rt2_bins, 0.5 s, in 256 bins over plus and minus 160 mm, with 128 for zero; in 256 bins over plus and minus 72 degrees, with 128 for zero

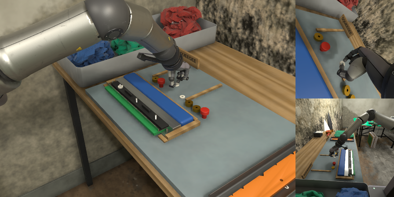R 622 -99 54, 0 0 -100, 95 32 0, 6, tips 15 25 91, 15 50 92, 6 38 53, -9 36 47. Base. Camera 85 -756 582, 44 69 -57, 83 -55 -3

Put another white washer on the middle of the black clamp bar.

0 83 132 134 128 128 78 255 128 128 128 128 128 128 128 128 128 128 128 128 128 128 128
